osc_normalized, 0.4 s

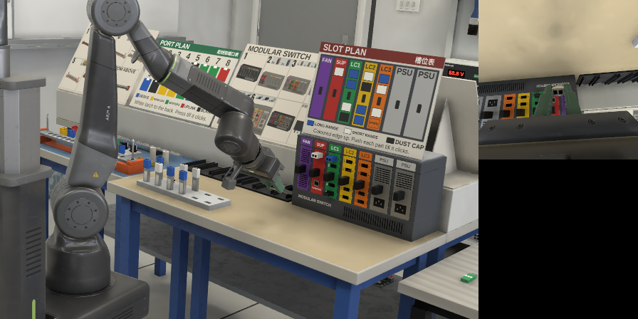R 444 -289 87, 73 -16 -67, 21 98 0, 18. Base. Camera -1108 -1046 574, 85 47 -24, 50 -86 7

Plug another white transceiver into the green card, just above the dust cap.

[0.011, -0.305, -0.011, -0.083, -0.400, -0.011, 1.00, 0.000, 0.000, 0.000]
